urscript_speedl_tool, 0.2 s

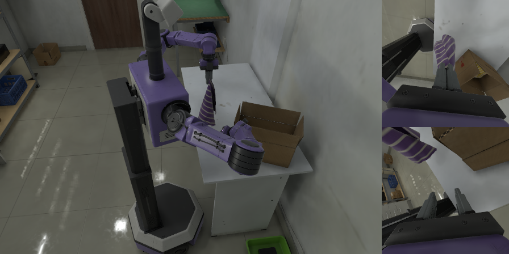R 154 908 895, -27 78 57, 82 49 -30, 46. L 92 755 1185, 2 98 -21, 100 0 9, 6. Base. Camera 1102, -1 68 73, 100 1 0

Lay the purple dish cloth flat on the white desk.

speedl(in_tool([-0.014, 0.003, 0.066, -0.08, 0.24, -0.56]), a=5) # right
rq_move(132) # right
speedl(in_tool([0.000, 0.000, 0.000, 0.00, 0.00, 0.00]), a=5) # left
rq_move(255) # left
set_base([0.000, 0.000, 0.00])
